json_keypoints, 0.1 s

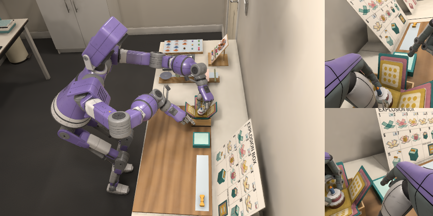R 574 -141 107, 37 37 -85, 71 -71 0, 63, tips 15 -7 124, 15 100 125, 6 43 75, -10 40 66. L 653 -63 91, -23 -20 -95, -68 74 1, 14, tips 15 -26 124, 15 -65 125, 7 -45 64, -10 -42 58. Base. Camera 663 -1205 1269, -14 69 -71, 99 10 -10
{"right": {"points": [529.5, -185.8, 208.6, 545.1, -111.9, 106.5, 603.8, -170.9, 106.7], "thumb": [14.7, -6.6, 124.2], "index": [14.6, 100.0, 125.1], "middle": [6.2, 43.2, 74.5], "ring": [-9.8, 40.0, 65.8]}, "left": {"points": [680.1, -38.6, 205.7, 641.2, -50.5, 91.6, 664.1, -75.5, 91.4], "thumb": [15.1, -26.2, 124.3], "index": [15.3, -65.3, 124.9], "middle": [6.8, -44.9, 64.5], "ring": [-9.8, -42.2, 57.7]}, "base": [0.0, 0.0, 0.000]}

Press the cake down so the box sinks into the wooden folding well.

{"right": {"points": [529.5, -185.8, 208.6, 544.9, -111.7, 106.5, 604.0, -171.0, 106.7], "thumb": [14.8, -6.5, 124.3], "index": [14.7, 99.4, 125.4], "middle": [6.2, 43.2, 74.6], "ring": [-9.8, 40.0, 65.9]}, "left": {"points": [680.1, -38.8, 206.7, 640.8, -50.0, 92.6, 664.6, -75.9, 92.3], "thumb": [15.2, -25.6, 124.4], "index": [15.3, -67.4, 124.9], "middle": [6.8, -43.9, 65.5], "ring": [-9.7, -41.5, 58.3]}}
